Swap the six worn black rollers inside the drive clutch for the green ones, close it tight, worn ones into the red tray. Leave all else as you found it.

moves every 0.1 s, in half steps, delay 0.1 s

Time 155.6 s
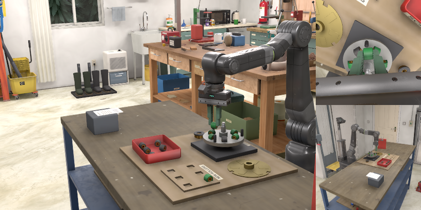C517 R550628608500600500412500548019e632550646

R539488587502464499500
R535512578502468499500
R525544558502468499500
R515568535500470500500
R508566514500482500500
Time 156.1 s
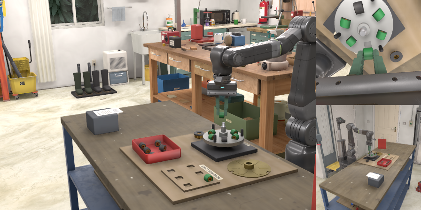C517 R559628630500600500401500517019e645547656

R503550503500492500500
R500526500
R500508500
hold
hold
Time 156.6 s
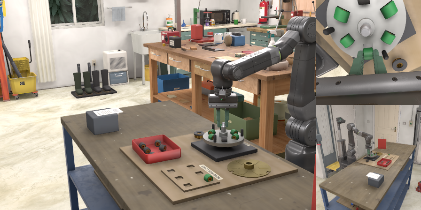C517 R560640632500600500400500507019e643548655

hold
hold
R499500498
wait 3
R502506499
R502512499
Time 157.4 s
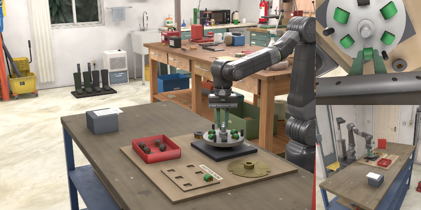C517 R560640632500600500400500507019e643548655

R500512500
R500508500
R500508500
R502508499
R502506499
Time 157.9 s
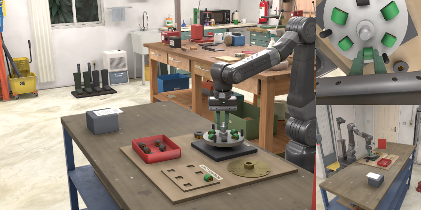C517 R560643631500600500400500507019e642548654

hold
hold
R502500501500500500510
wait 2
R500500500
hold
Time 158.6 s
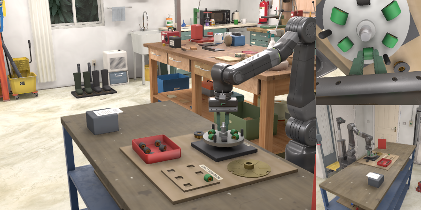C517 R560644632500600500400500507019e642548654

hold
hold
hold
R500470500
R501442498
R502428483
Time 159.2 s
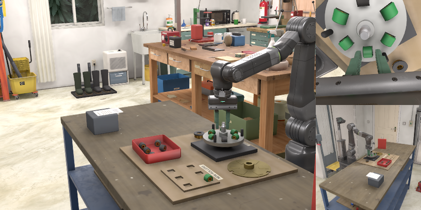C517 R560639631500600500400500507029e642548655

R498430461
R495452431
R493480411
R494514413
R494540427
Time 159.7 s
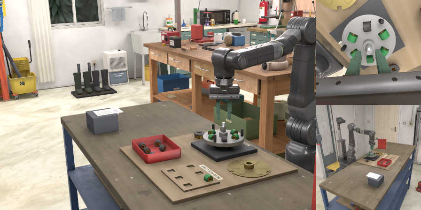C517 R559627615500600500400500507029e642548653

R497558455
R501566479
R501556496
R502538501
R502518501
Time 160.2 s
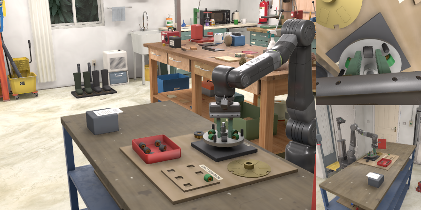C517 R558642606500600500400500507029e635549646

hold
R501498502
R501498502500500500471
hold
hold
hold
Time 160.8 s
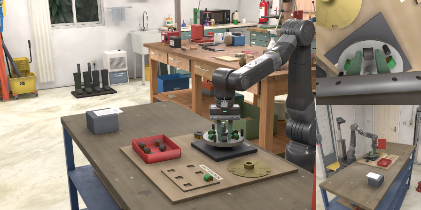C517 R558644606500600500400500507019e634550645

hold
hold
R502478501
R501458502
R494444502501504502500
R482440501500510500500
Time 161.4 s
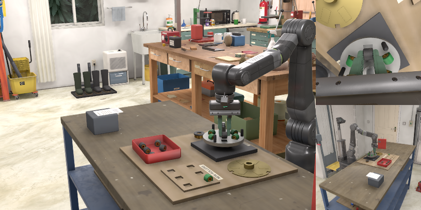C517 R558638606500600500400500508019e635549646

R454458499500516500500
R425484499500522500500
R407506499500526500500
R401520499500526500500
R399526499500526500500
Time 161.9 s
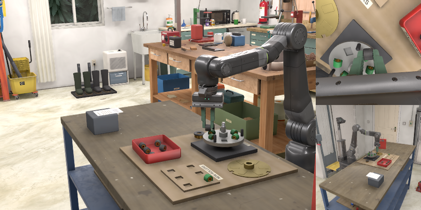C517 R540632606500600500404500527019e625552642

R401528499501528502500
R401528499501528502500
R404528498499526502500
R417530499499524502500
R436534500501520502500
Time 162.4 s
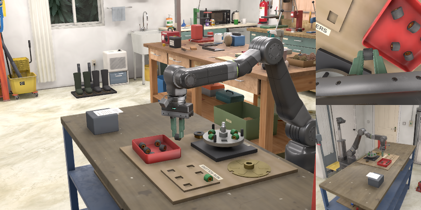C517 R512640605500600500414500551019e601564632

R463546501500512500500
R488556501
R501550502
R504536501501500502510
R502518501
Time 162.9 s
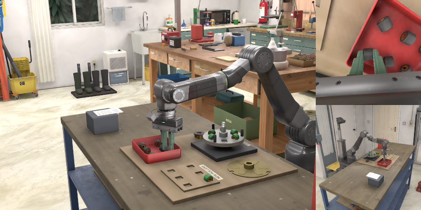C517 R505653605500600500418500557019e591571629

hold
hold
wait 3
R502500499
hold
hold
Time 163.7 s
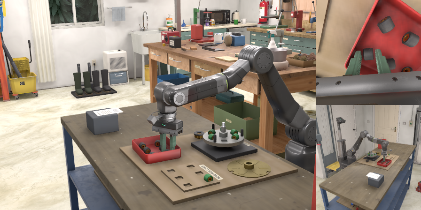C517 R505655605500600500418500557029e591571629

R502498501
hold
hold
R502498501
R503498503
hold
R502498501
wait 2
R502476501
R504454499500502500504
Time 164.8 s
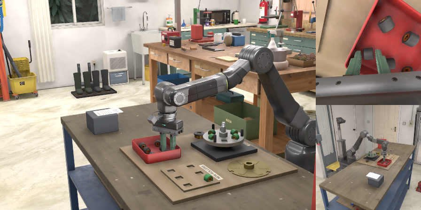C517 R505654605500600500418500557029e591571629

R510454489500504500500
R516466475500508500500
R531480451500514500500
R545490428500520500500
R553496416500524500500
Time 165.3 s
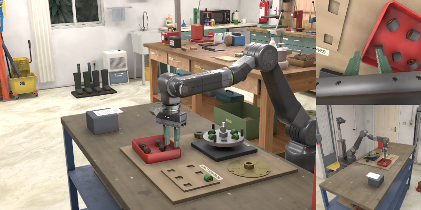C517 R510645597500600500423500564033e595569628

R552498414498524501500
R552500414498524501500
R552500414500524500500
R552500414500524500500
R553500416499524498500
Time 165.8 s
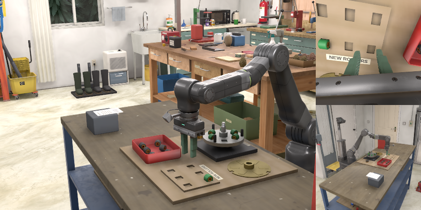C517 R524645572500600501440499580033e603568619

R551500419498524499500
R546500424498522501500
R538500441500518500500
R527500460500512500500
R512498482
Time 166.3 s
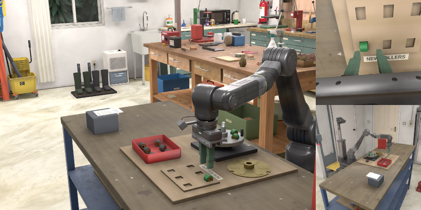C517 R536646552500600501457499591033e608571609

hold
R501498504
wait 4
R501498504
hold
hold
R501522504500502500500
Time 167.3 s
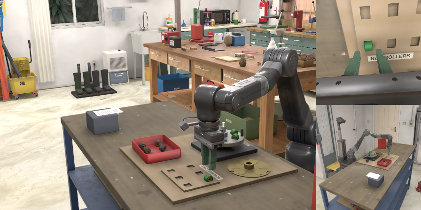C517 R537646550500600500458500591033e608571608

R501546504
R501548502
R501534502
R503516503
R503502503498500501500
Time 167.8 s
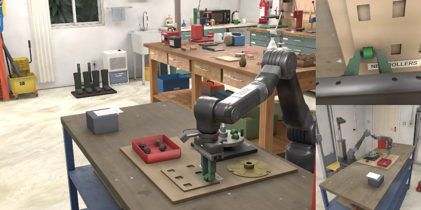C517 R537656550500600501459499591033e607573607

hold
R501498504500500500467
hold
hold
hold
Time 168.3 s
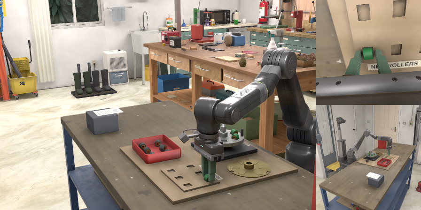C517 R537656551500600500459500591020e607573607

hold
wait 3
R501474502
R501452504
R505450513498494501500
R511458528500484500500
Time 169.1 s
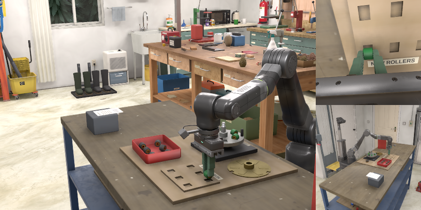C517 R537651551500600500459500591019e608572608

R522464552500472500500
R530470575500460500500
R533474588500454500500
R534478592500452500500
R536480592502450499500
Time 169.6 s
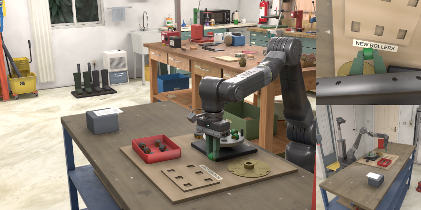C517 R543642566500600499434500575019e615562620

R536478592502450499500
R536478592500452500500
R536480592500452500500
R536482590502452499500
R532486585502456499500
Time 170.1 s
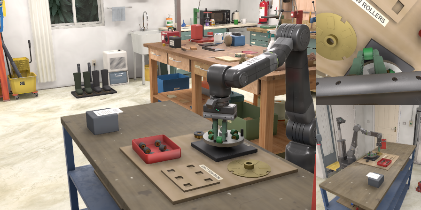C517 R552636591500600499407500537019e628552638

R526496568500464500500
R518506547500474500500
R510520524502486499500
R503528505
R500520500
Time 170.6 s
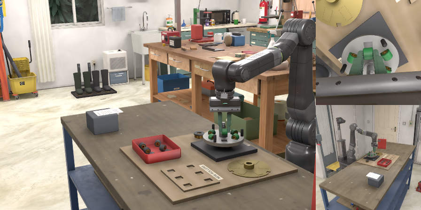C517 R558637607500600500400500508019e636549647

R500506500
hold
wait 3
R502500499
hold
hold
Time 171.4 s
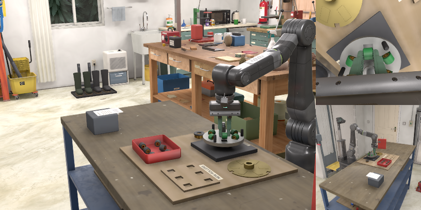C517 R558640607500600500400500508019e635549646

hold
R502506499
R502512499
R500510500
R498506501
R501508502
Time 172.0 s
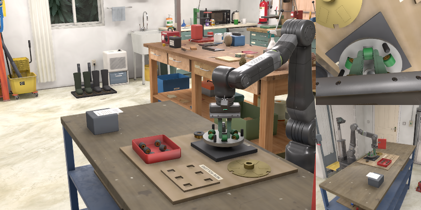C517 R558642606500600500400500508019e635549646

R502510501
R502506501
hold
hold
R501500502500500500510
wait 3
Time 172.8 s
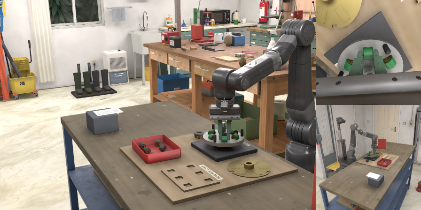C517 R558644606500600500400500508019e634550645

hold
R502498499
hold
hold
hold
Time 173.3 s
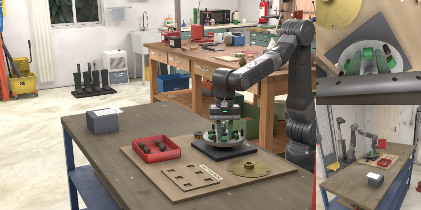C517 R558644606500600500400500508029e634550645

R501480502
R502464499
R509466487
R519480470500500500524
R530494447
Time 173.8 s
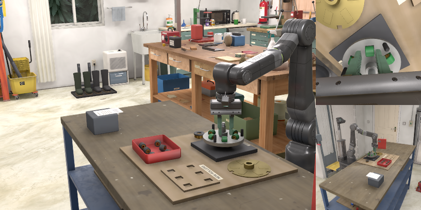C517 R559638604500600500400500508029e636549646

R539504428
R543510421
R543512421498500501500
R542518423
R538524430
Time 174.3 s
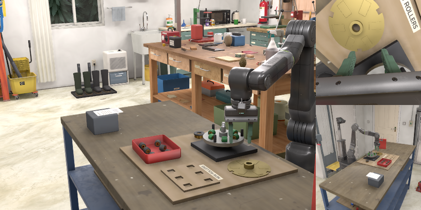C517 R570640584500600500400500508053e637550641

R527528452
R514526476
R506516492
hold
hold
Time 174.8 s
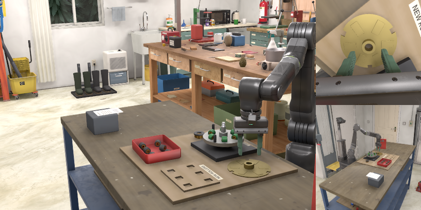C517 R575646574500600500400500508053e636551635

hold
hold
R501514502
R500532500
R500540500
R501538502
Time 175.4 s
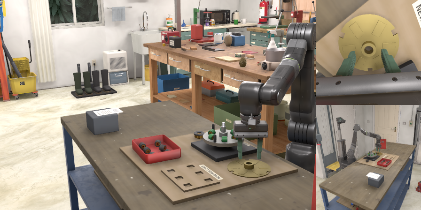C517 R575651574500600500400500508053e635552634

R501532502
R501522502
R501510502
hold
hold
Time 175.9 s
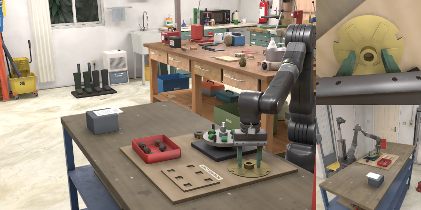C517 R575657574500600500400500508053e633553631

R501498502500500500460
R501498502500500500460
R501498502500500500460
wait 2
R502500501500500500465
hold
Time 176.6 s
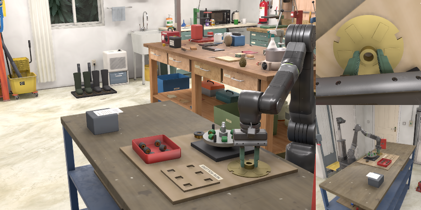C517 R575657574500600500400500508035e633553631

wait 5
R501476502
R501448504500498500500
R498418509500490500500
R496400517500482500500
R488400540498476501500
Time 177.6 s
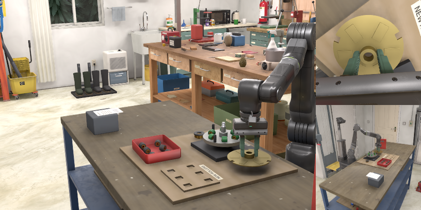C517 R575644575500600500400500502035e635552634

R479416563498474501500
R472438582500472500500
R468456593501472502500
R466468600501472502500
R466476602500472500500
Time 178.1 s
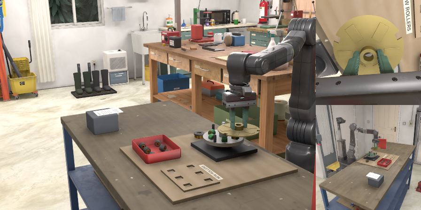C517 R568627595500600499403500477035e641549647

R466484600500474500500
R468492593502476501500
R478506568502480501500
R486514541500486500500
R494510518
